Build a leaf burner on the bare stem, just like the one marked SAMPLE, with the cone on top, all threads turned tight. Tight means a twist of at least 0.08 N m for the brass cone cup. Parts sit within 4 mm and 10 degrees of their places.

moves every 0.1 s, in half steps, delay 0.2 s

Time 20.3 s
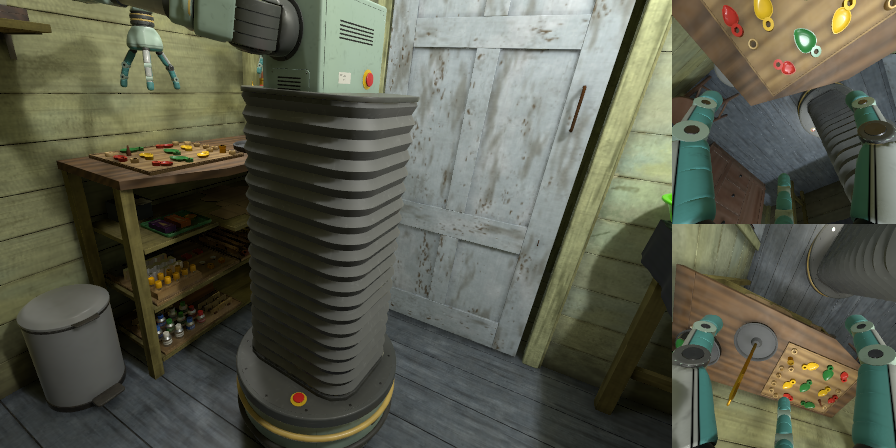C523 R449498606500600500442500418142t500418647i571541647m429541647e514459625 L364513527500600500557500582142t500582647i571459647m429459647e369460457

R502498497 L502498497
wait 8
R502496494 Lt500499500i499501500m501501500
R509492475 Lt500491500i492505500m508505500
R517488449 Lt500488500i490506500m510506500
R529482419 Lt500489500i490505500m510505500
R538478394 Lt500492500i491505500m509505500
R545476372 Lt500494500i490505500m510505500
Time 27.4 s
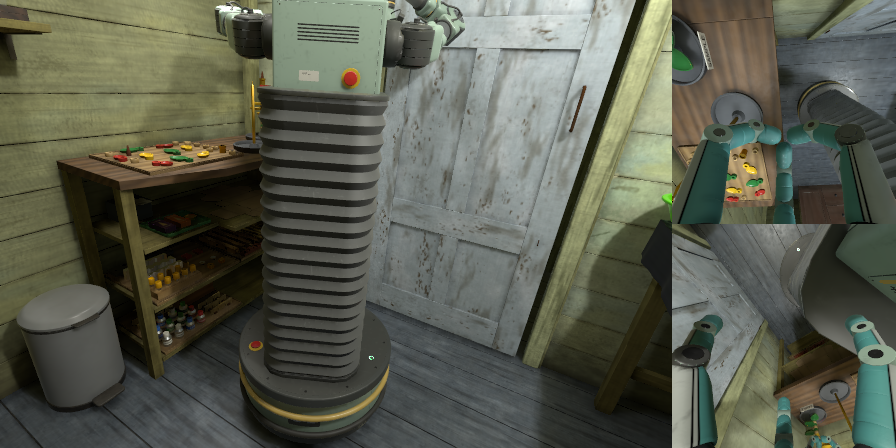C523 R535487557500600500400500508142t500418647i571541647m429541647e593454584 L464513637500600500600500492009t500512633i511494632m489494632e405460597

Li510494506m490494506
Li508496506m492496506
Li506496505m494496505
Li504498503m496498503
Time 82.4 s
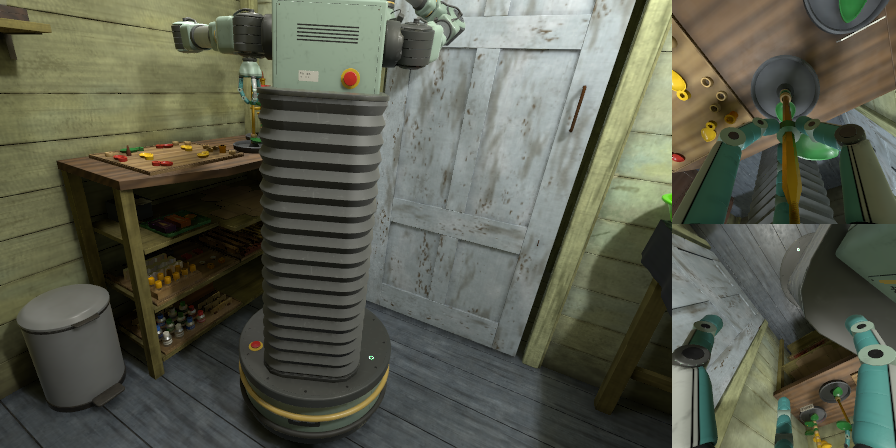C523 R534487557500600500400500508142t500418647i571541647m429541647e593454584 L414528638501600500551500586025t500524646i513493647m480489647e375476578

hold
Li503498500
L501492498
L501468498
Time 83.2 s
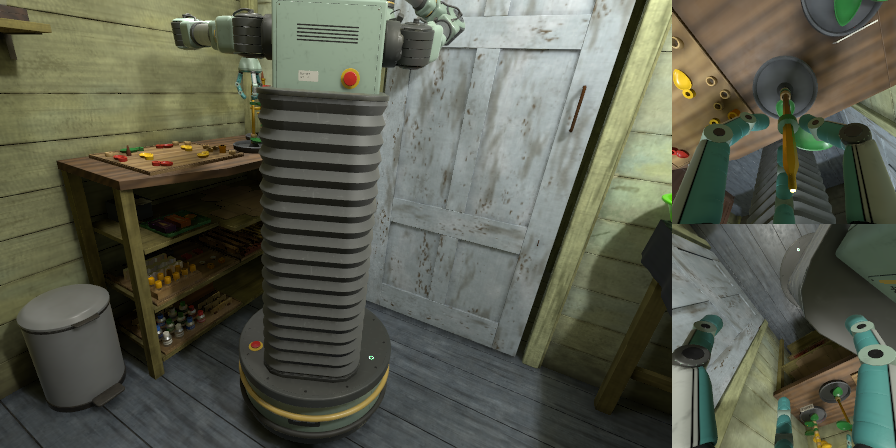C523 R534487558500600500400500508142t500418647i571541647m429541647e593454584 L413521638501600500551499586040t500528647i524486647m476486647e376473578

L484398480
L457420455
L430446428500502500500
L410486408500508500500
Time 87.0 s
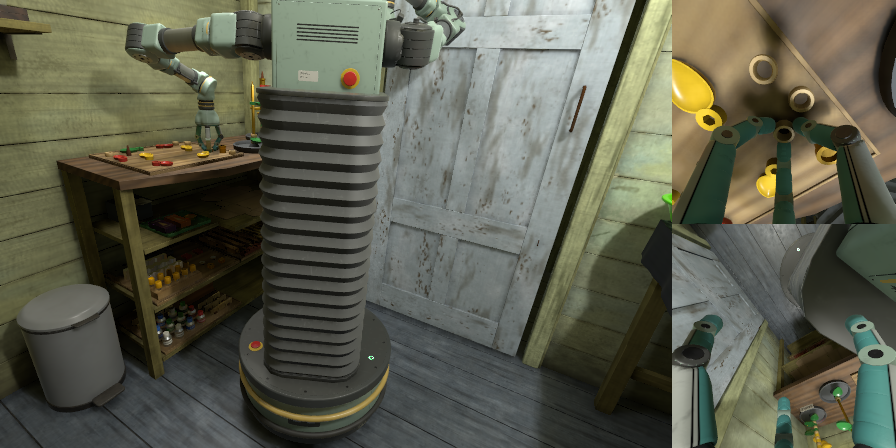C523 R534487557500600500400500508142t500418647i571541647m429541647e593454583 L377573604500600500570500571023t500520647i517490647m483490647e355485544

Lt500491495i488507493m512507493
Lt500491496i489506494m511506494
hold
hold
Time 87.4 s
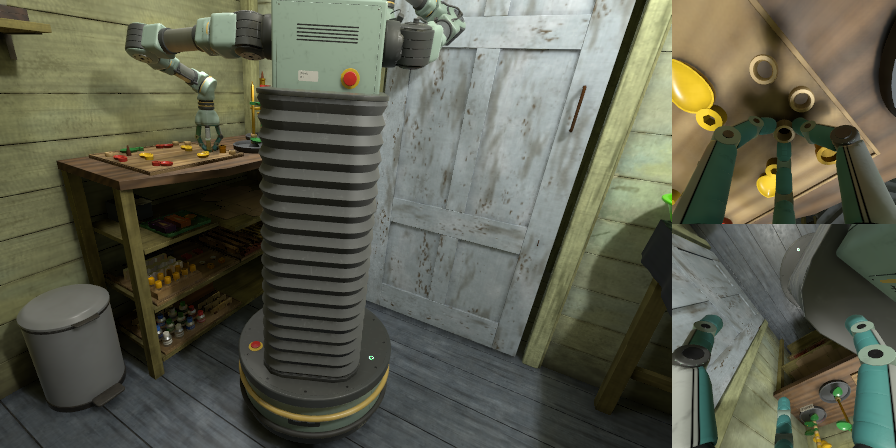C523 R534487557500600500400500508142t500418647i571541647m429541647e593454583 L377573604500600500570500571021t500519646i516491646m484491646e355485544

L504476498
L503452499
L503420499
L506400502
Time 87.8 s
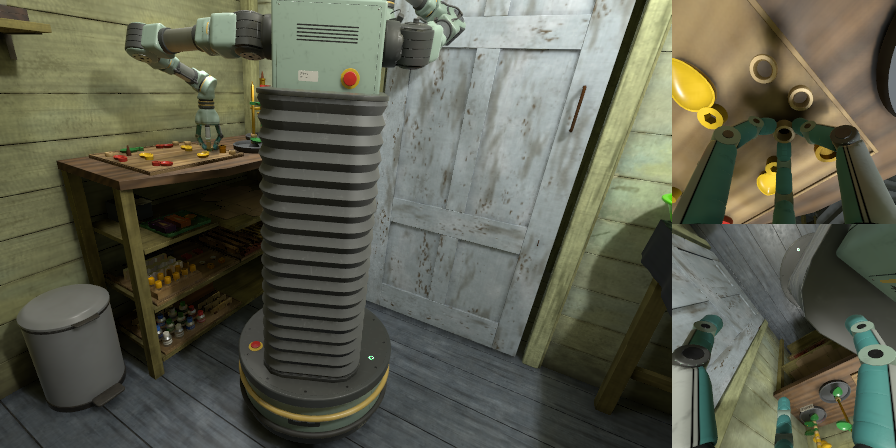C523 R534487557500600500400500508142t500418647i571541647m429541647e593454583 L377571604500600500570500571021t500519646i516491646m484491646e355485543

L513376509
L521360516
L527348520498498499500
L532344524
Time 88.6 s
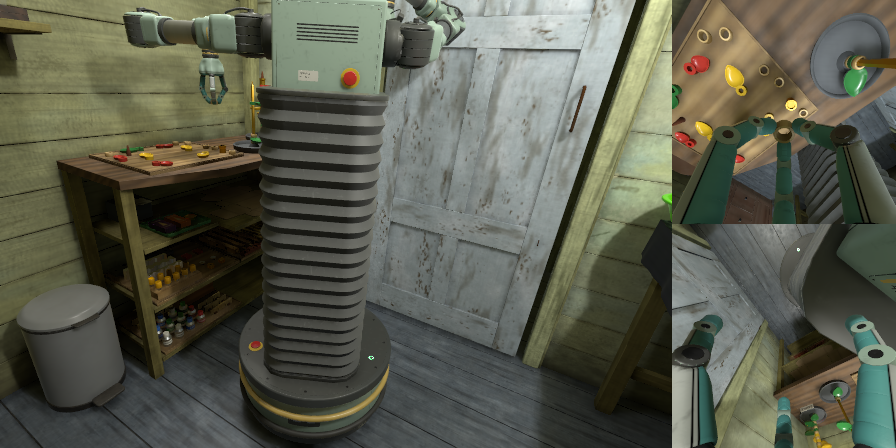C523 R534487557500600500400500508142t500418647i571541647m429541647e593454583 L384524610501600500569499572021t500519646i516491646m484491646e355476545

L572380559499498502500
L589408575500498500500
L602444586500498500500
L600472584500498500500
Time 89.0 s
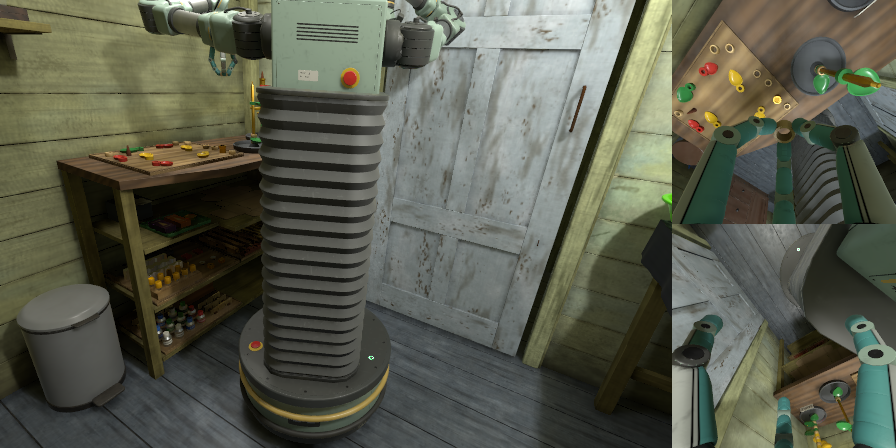C523 R534487557500600500400500508142t500418647i571541647m429541647e593454584 L394500620500600500568500573021t500519646i516491646m484491646e362464558

L586492573
L568496556
L541498532
hold
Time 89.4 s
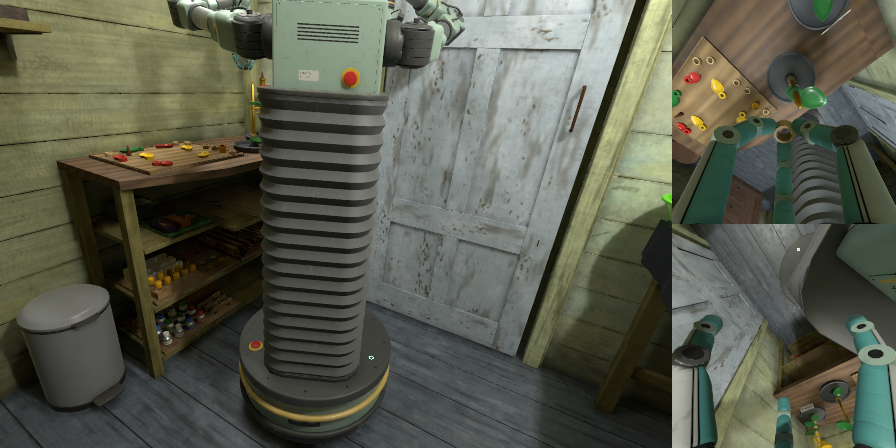C523 R535487558500600500400500508142t500418647i571541647m429541647e593454584 L410495633500600499567501574021t500519646i516491646m484491646e376457576

hold
hold
hold
L501512498
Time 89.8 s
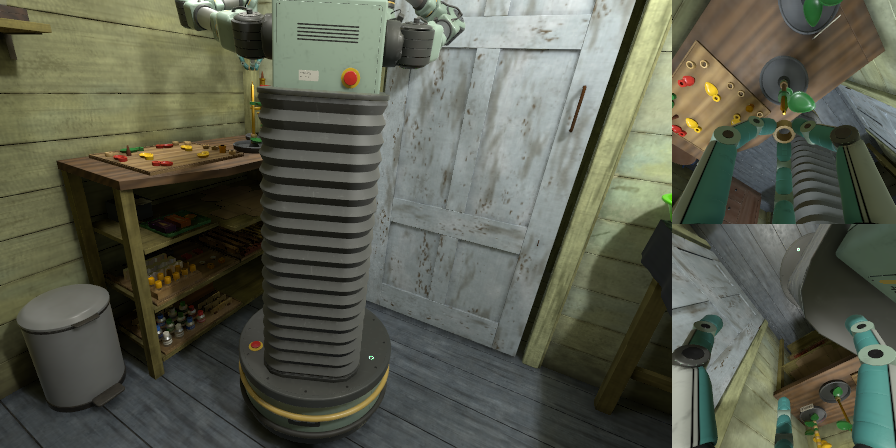C523 R534487557500600500400500508142t500418647i571541647m429541647e593454584 L415495638500600500567500574021t500519646i516491646m484491646e380457580

L501528498
L501544498
L499548497
L501552496
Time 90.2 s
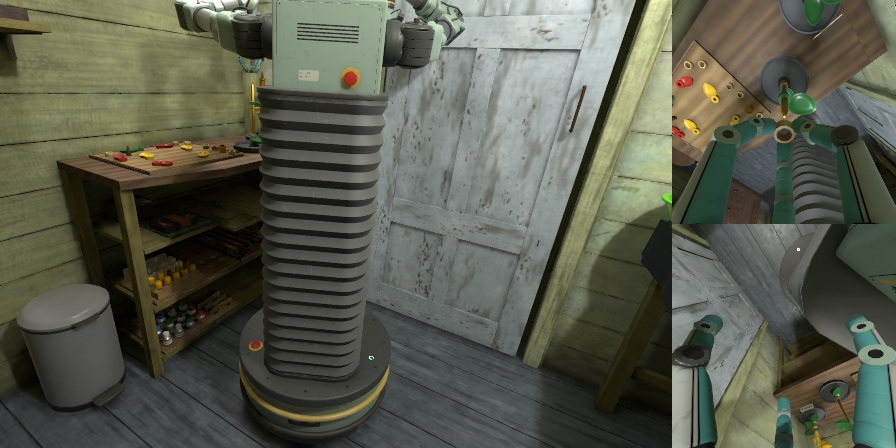C523 R534487557500600500400500508142t500418647i571541647m429541647e593454584 L415497638500600500567500574021t500519646i516491646m484491646e380459580

L502552497
L502552497
L504552498
L502552497
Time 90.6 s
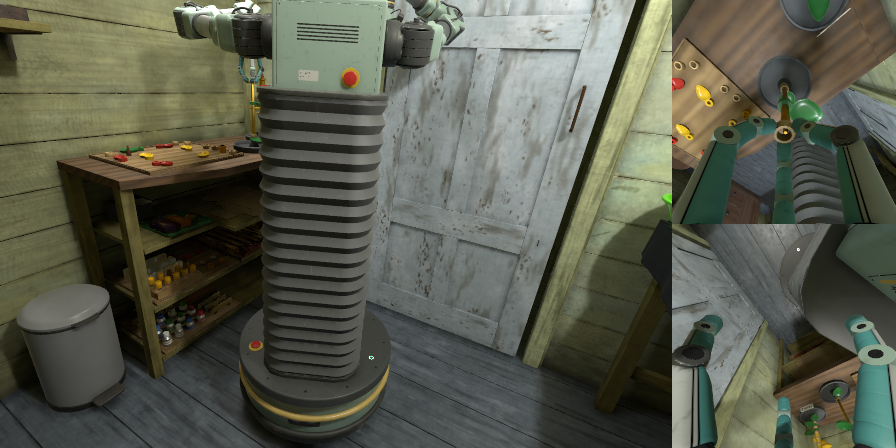C523 R534487557500600500400500508142t500418647i571541647m429541647e593454584 L414507638500600500567500574021t500519646i516491646m484491646e378465580

L502550497
L501544498
L501538498
L501526498
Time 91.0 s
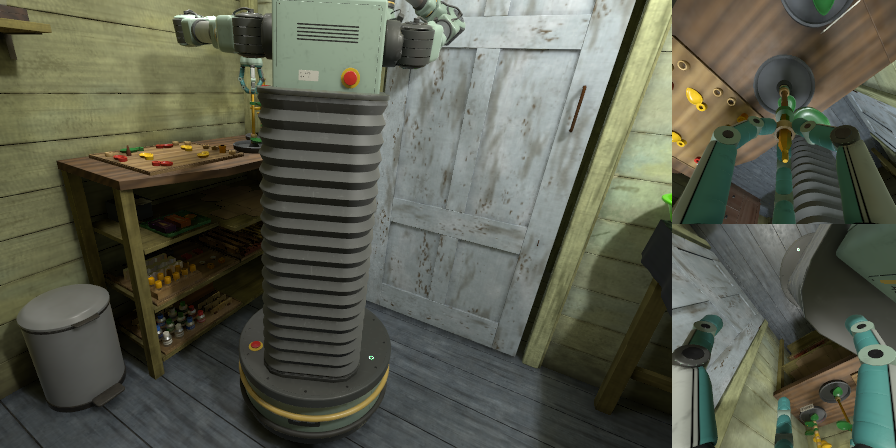C523 R534487557500600500400500508142t500418647i571541647m429541647e593454584 L415519638500600500567500574021t500519646i516491646m484491646e377471579

L502518497
L502512497
L501512498
L501510498
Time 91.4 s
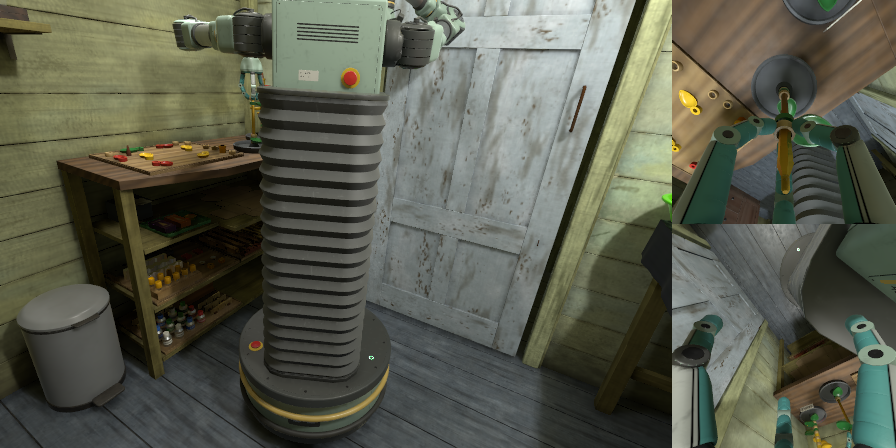C523 R534487557500600500400500508142t500418647i571541647m429541647e593454584 L415524638500600500567500574021t500519646i516491646m484491646e376474579

L501508498
L502508497502498501500
L502510497
hold
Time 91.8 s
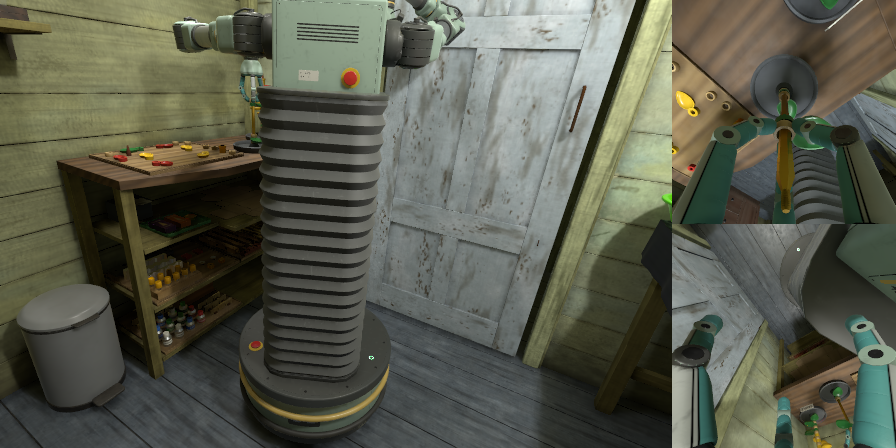C523 R534487557500600500400500508142t500418647i571541647m429541647e593454584 L415526638500600500567500574021t500519646i516491646m484491646e376476579

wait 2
Lt500494497i493505496m507505496
Lt500498499i498502499m503502499
Lt500501500i501500500m499500500
Lt500502500i502499500m498499500
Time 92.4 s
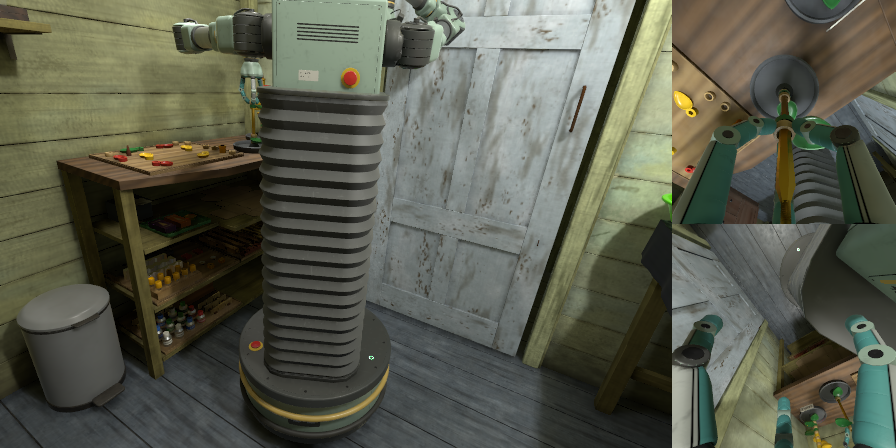C523 R534487557500600500400500508142t500418647i571541647m429541647e593454584 L415528638500600501566500575021t500519646i516491646m484491646e376477579

Lt500503500i502498500m497498500
Lt500504500i503498500m496498500
Lt500506500i506496500m494496500
Lt500505500
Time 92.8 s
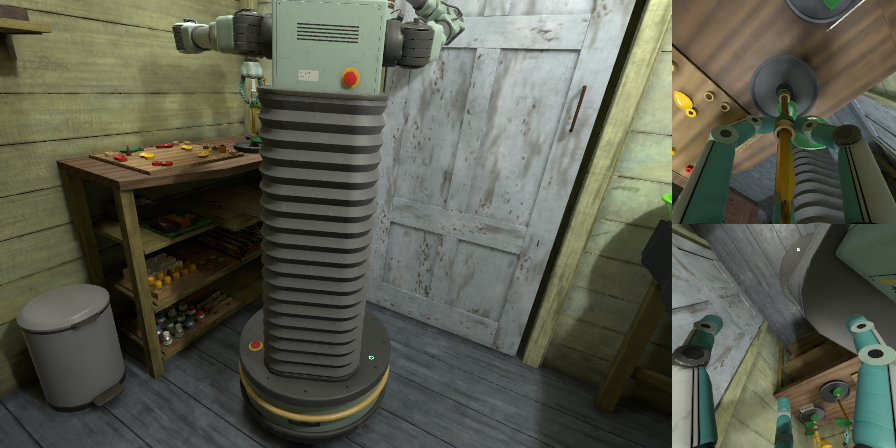C523 R534487557500600500400500508142t500418647i571541647m429541647e593454584 L415528638500600501566500575026t500522646i518490646m482490646e376477579

Lm496497500
Lt500502500
L501492498i501499500
L501470498
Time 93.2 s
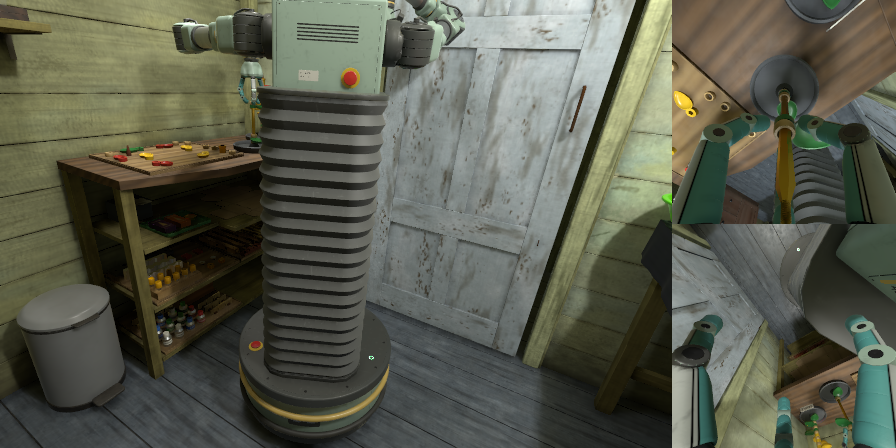C523 R534487557500600500400500508142t500418647i571541647m429541647e593454584 L415528638500600501566500575039t500528646i524486646m476486647e376477579

L501442498
L502416497
L501402496
L497396493
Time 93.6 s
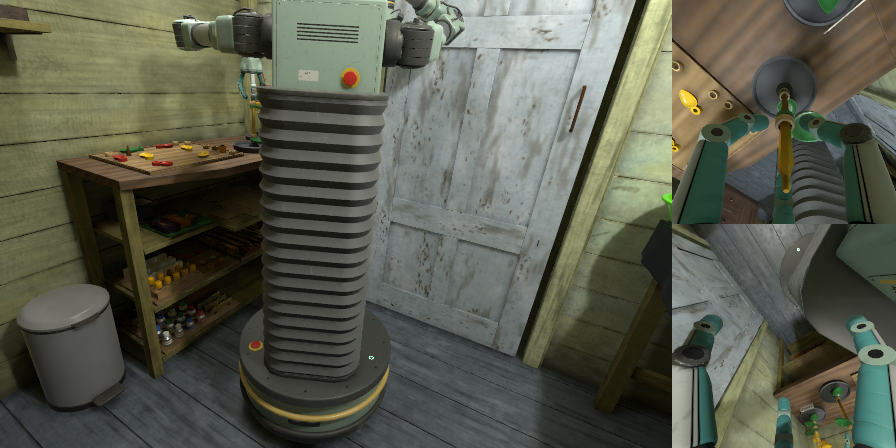C523 R534487558500600500400500508142t500418647i571541647m429541647e593454584 L414523638500600501566500575041t500529646i524486646m475486647e376474579

L488400490
L460416477
L429438463500494500500
L395468448500476500500
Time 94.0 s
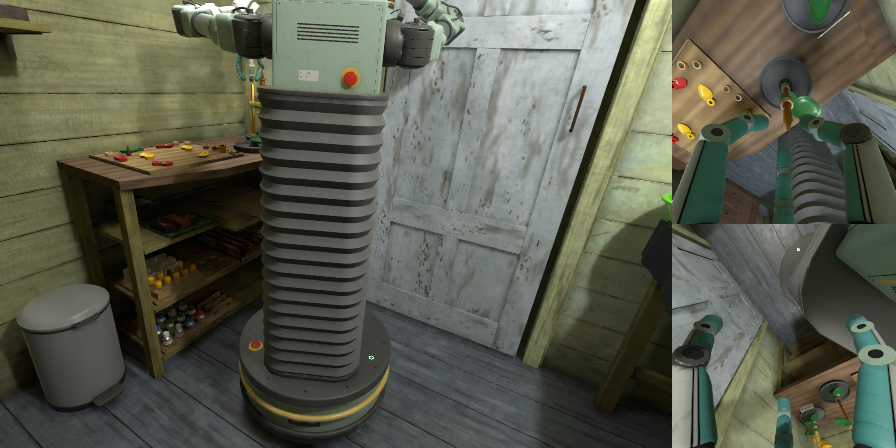C523 R535487557500600500400500508142t500418647i571541647m429541647e593454584 L413504637500600501566500575041t500529646i524486646m475486647e377463579

L379492440500458500500
L379516440498440499500
L390532445498430499500
L401546450499426502500
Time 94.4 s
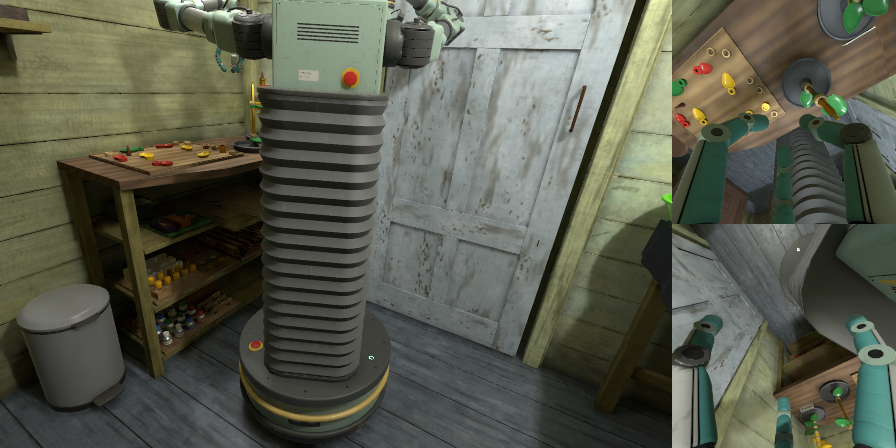C523 R534487557500600500400500508142t500418647i571541647m429541647e593454584 L394499628500600501552499585041t500529646i524486646m475486647e369460567

L410552455499424502500
L414558456499424502500
L416564457500422500500
L418568458500424500500
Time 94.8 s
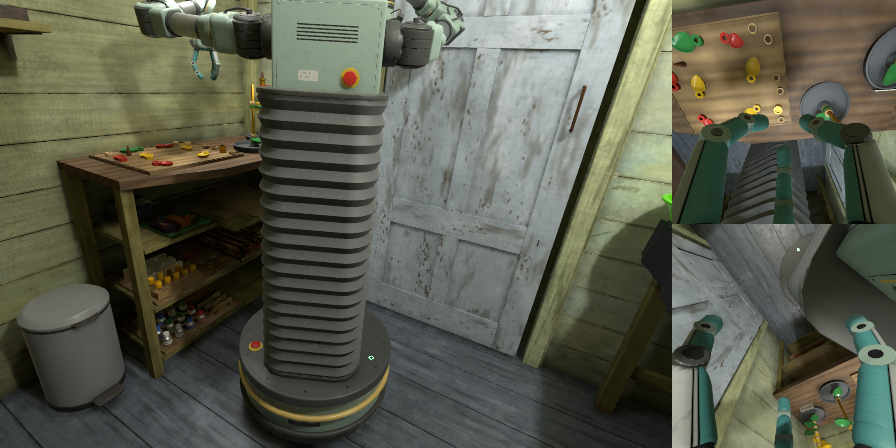C523 R534487557500600500400500508142t500418647i571541647m429541647e593454584 L377506621500600500513500599041t500529646i524486646m475486647e360467555

L419570459500424500500
L421570460500424500500
L422570459500422500500
L424570460502422501500
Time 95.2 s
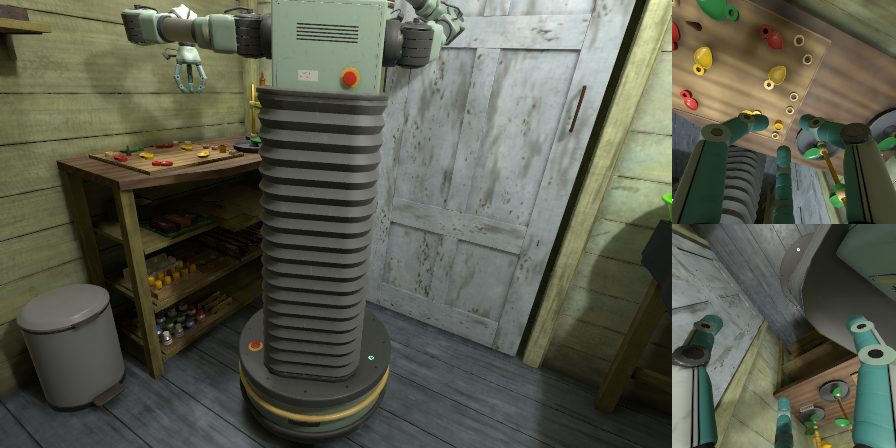C523 R534487557500600500400500508142t500418647i571541647m429541647e593454584 L361519613500600500465500594041t500529646i524486646m475486647e355474544

L421572460501424503500
L421572460500424500500
L421572460500424500500
L419574459500422500500
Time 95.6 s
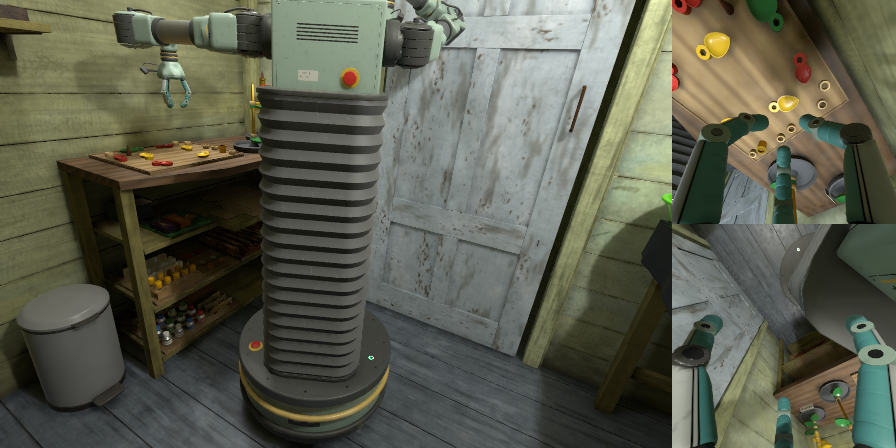C523 R534487557500600500400500508142t500418647i571541647m429541647e594454583 L344535605500600500420500561041t500529646i524486646m475486647e353477536

L416576457502426501500
L416576457502436501500
L418574458502452501500
L429564463499470502500
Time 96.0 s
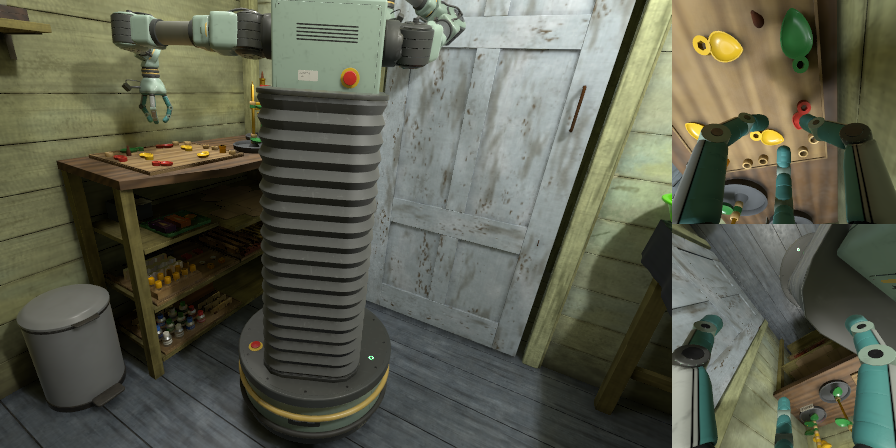C523 R534487557500600500400500508142t500418647i571541647m429541647e594454583 L328550598501600500401501516041t500529646i524486646m475486647e352479533

L443550470501484503500
L467528481
L487510491502498501500
hold
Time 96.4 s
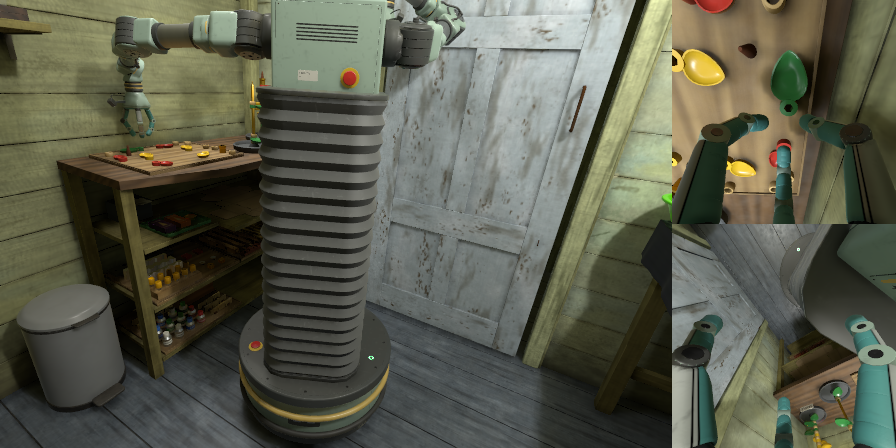C523 R534487557500600500400500508142t500418647i571541647m429541647e594454583 L315562592500600500400500497041t500529646i524486646m475486647e353482535

hold
hold
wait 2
L504512498500498500500
L504528498500496500500
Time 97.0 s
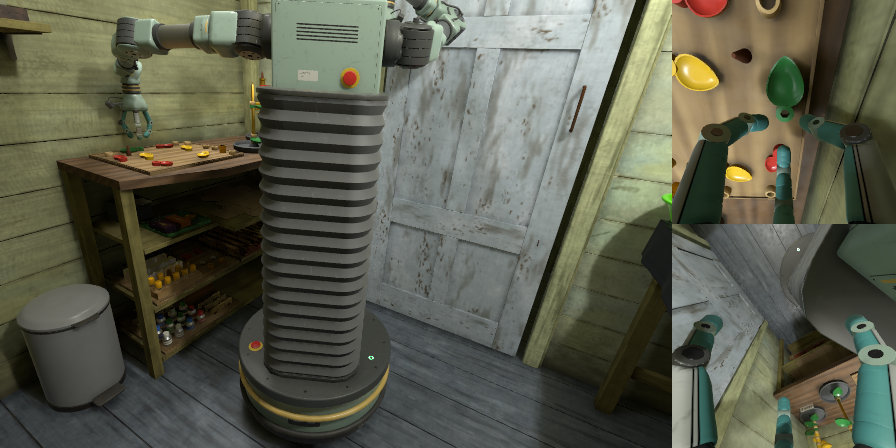C523 R534487557500600500400500508142t500418647i571541647m429541647e594454583 L314562592500600500400500497041t500529646i524486646m475486647e353482536

L502540497500494500500
L502542497
L503536499
L501528498
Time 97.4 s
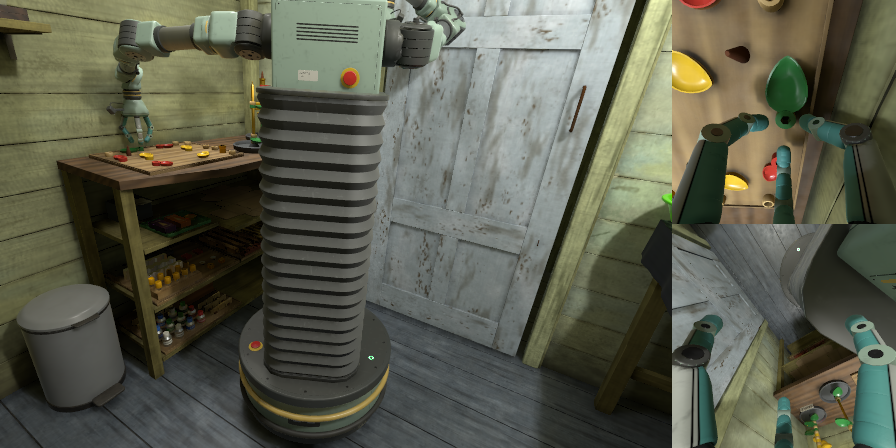C523 R534487557500600500400500508142t500418647i571541647m429541647e594454583 L314568592500600500400500494041t500529646i524486646m475486647e353484538

L502514497
hold
hold
hold
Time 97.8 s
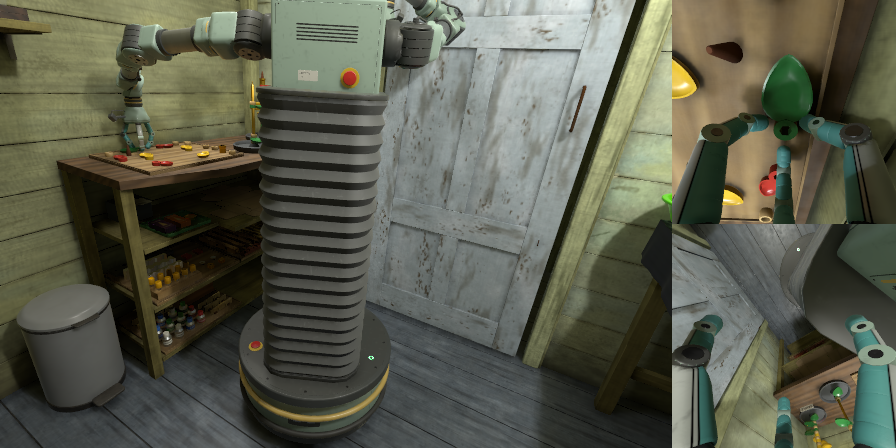C523 R534487557500600500400500508142t500418647i571541647m429541647e594454583 L315573592500600500400500494041t500529646i524486646m475486647e354487540

hold
Lt500496500i497502500m504502500
Lt500495500m504503500
Li497502500m504503500
Lt500495500i497502500m504503500
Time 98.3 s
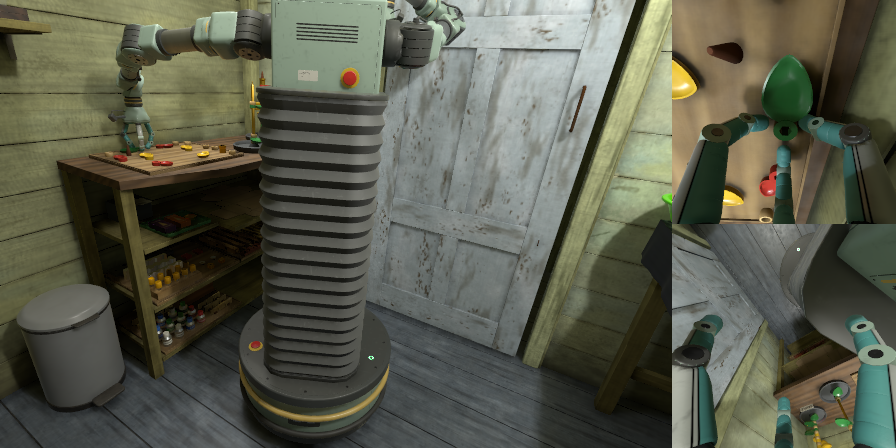C523 R534487557500600500400500508142t500418647i571541647m429541647e594454583 L315573592500600500400500494038t500527647i523486646m477486647e354486540

Lt500495500i497502500m504502500
Lt500495500i497502500m505502500
Lt500495500i496502500m505502500
Lt500500499i501500500m505503500
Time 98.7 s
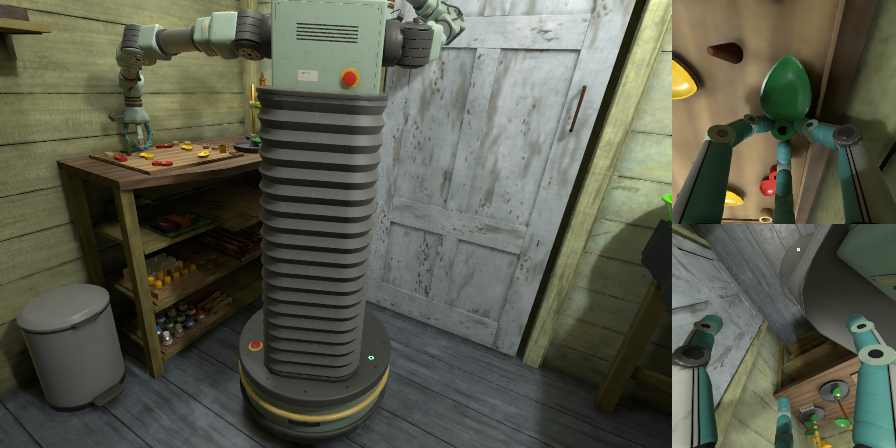C523 R534487557500600500400500508142t500418647i571541647m429541647e594454583 L315573592500600500400500494028t500521647i520488646m481489647e354486540

Lt500501500i501500500m504503500
Lm505503500
Lm505503500
Lt500498499i498501499m502501499
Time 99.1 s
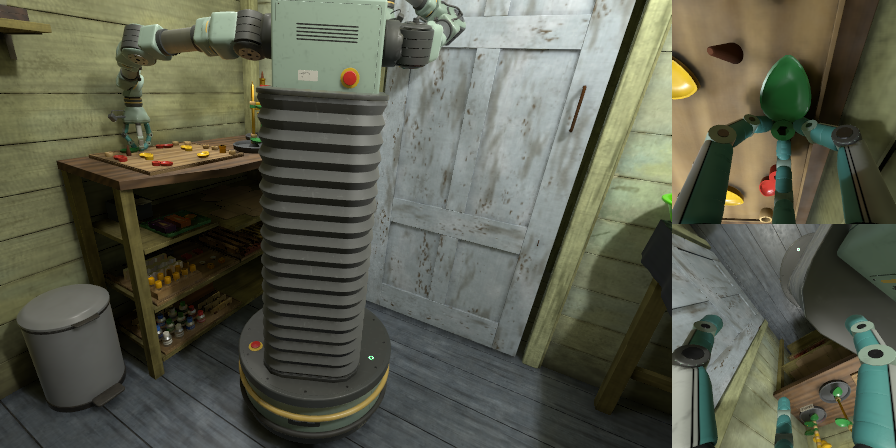C523 R534487557500600500400500508142t500418647i571541647m429541647e594454583 L315573592500600500400500494024t500521647i520488647m487492647e354486540

Lt500494497i493503497m506503496
Lt500495498
Lt500495498i493504497m506504496
Lt500494498i492505497m507505496
hold
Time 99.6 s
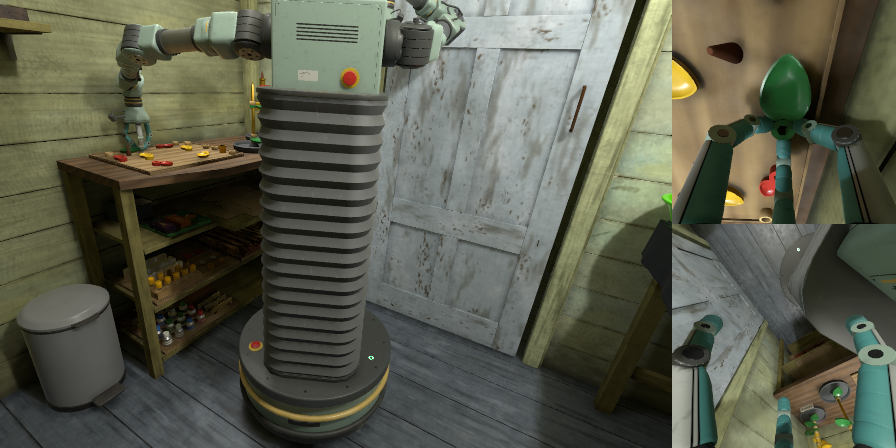C523 R534487557500600500400500508142t500418647i571541647m429541647e594454583 L314573592500600500400500494021t500520646i519489646m488493646e354486540

Li493504497m507504496
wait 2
L501476498
L503454499
L509426501500502500500
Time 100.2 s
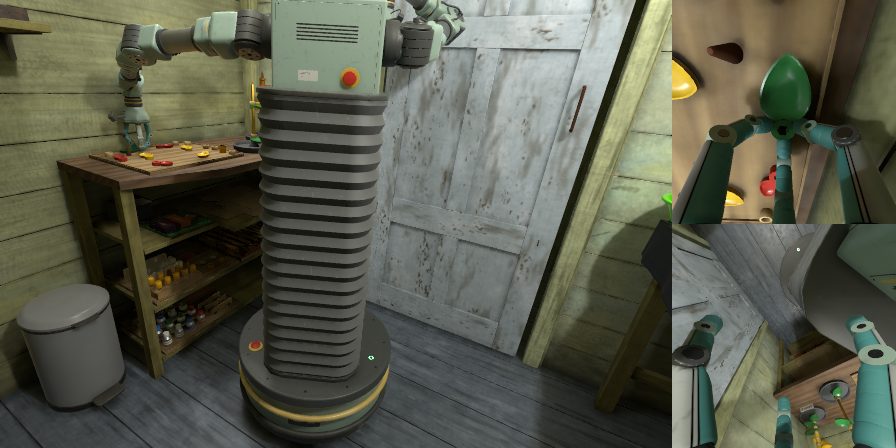C523 R534487557500600500400500508142t500418647i571541647m429541647e594454583 L315573592500600500400500494021t500520646i519489646m488493646e354486540

L520408506500508500500
L547396516500524500500i492504497
L570394529500544500500t500493497i491505496m508504496
L582406535499562502500t500492497i490505496m509505496
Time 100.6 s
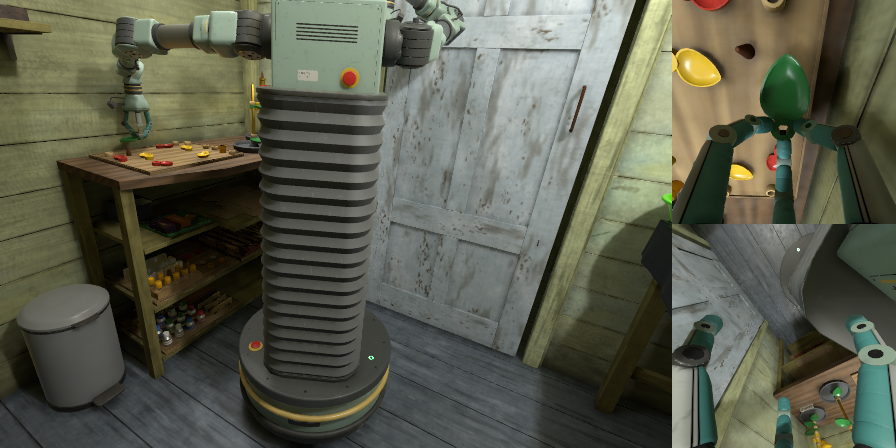C523 R534487557500600500400500508142t500418647i571541647m429541647e594454583 L316563592500600500400500496021t500520646i519489646m489494646e353482536

L580420535499570502500t500491496i489506495m510505495
L573430531498576499500
L569434530498576499500
L567436529498578499500
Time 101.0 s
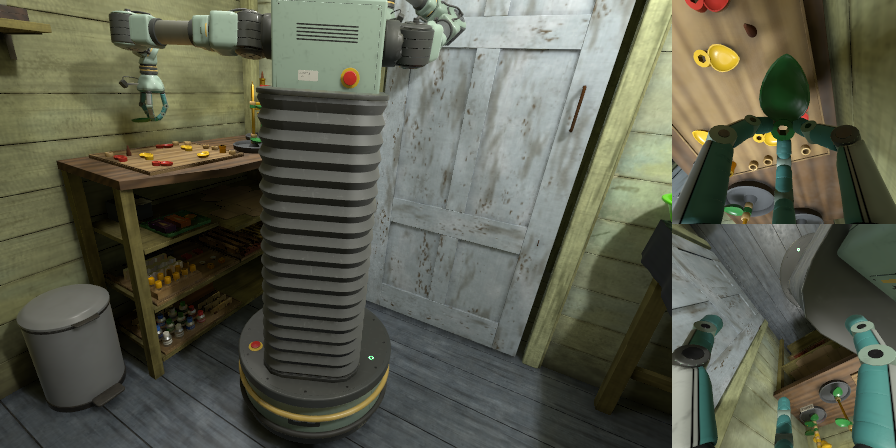C523 R534487557500600500400500508142t500418647i571541647m429541647e594454583 L331544599499600500407499536020t500519646i519489646m489493646e352478532

L568438528500578500500
L568438528500578500500
L568438528500576500500
L568438528498576499500
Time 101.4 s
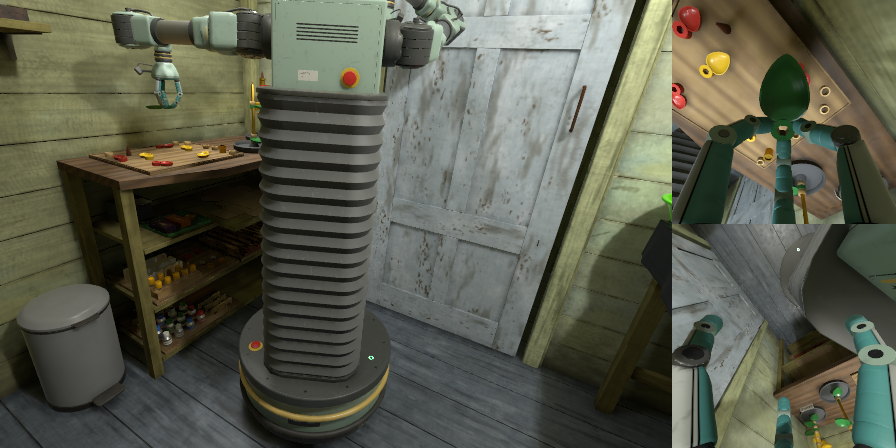C523 R534487557500600500400500508142t500418647i571541647m429541647e594454583 L343533605500600500435500576020t500519646i519489646m489493646e352477534

L568438528498578499500
L567438529500578500500
L567436529500578500500e517478544
L568436528500578500500e518470545
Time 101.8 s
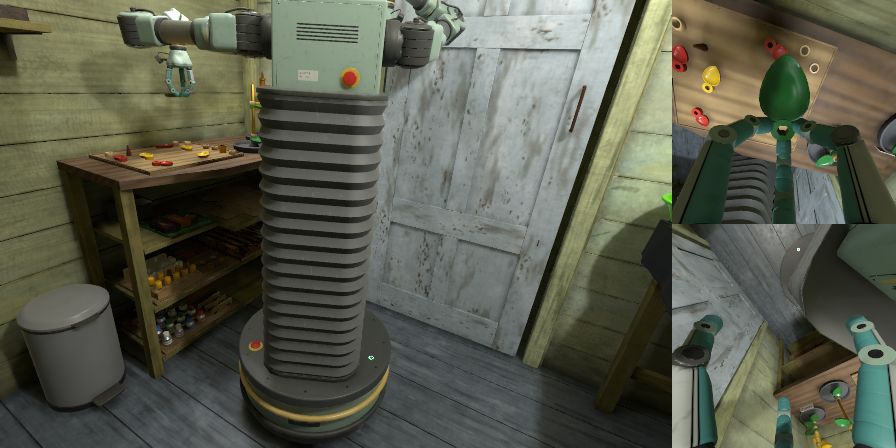C523 R534487557500600500400500508142t500418647i571541647m429541647e594454583 L353523610500600499473501596020t500519646i519489646m489493646e354476540

L568436528500578500500
L568438528500576500500
L568438528500576500500
L570444529500578500500
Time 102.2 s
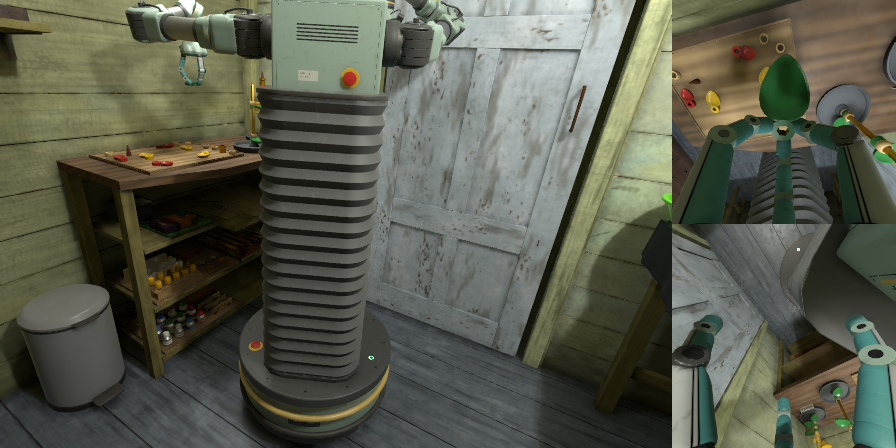C523 R534487557500600500400500508142t500418647i571541647m429541647e593454584 L367511616500600500529501596020t500519646i519489646m489493646e357472548

L574448529500578500500
L577454531500578500500
L582460532500576500500
L587468535500576500500
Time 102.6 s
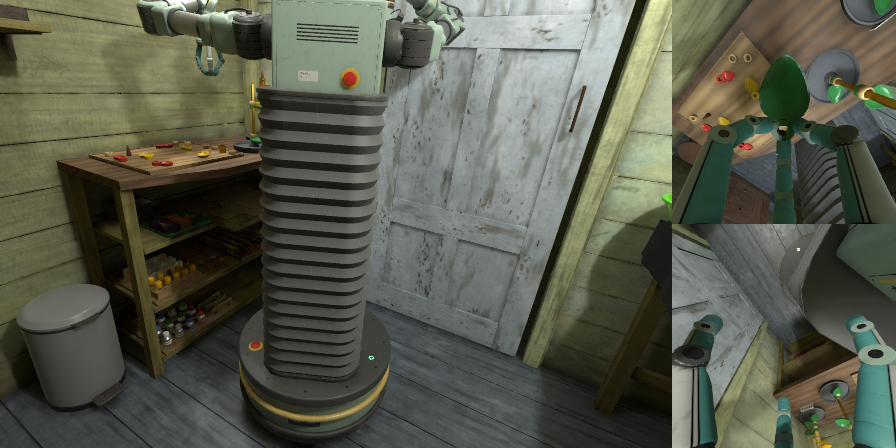C523 R534487557500600500400500508142t500418647i571541647m429541647e593454583 L380501622499600500571501570020t500519646i519489646m489493646e361465557

L595474538500576500500
L604482542500568500500m509505496
L609488545500554500500
L601494540501534498500
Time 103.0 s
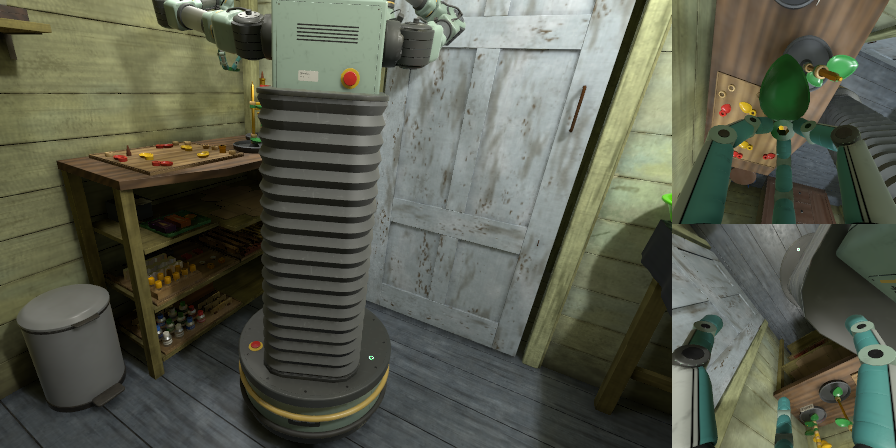C523 R534487557500600500400500508142t500418647i571541647m429541647e593454584 L396496629499600500596501528020t500519646i519489646m489493646e368459566

L582494532501518498500
L548496517503508499500
L521496504
hold
